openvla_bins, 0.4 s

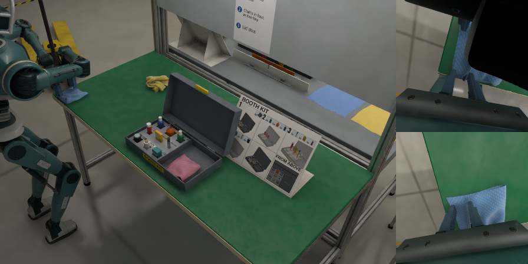R -730 -273 2254, 2 82 57, 76 36 -54, 28. L -794 -223 2198, 10 77 63, 77 34 -53, 28. Base. Camera 2094, 1 -76 -65

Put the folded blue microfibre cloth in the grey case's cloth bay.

118 122 135 141 118 140 72 118 123 134 141 118 140 72 128 128 128
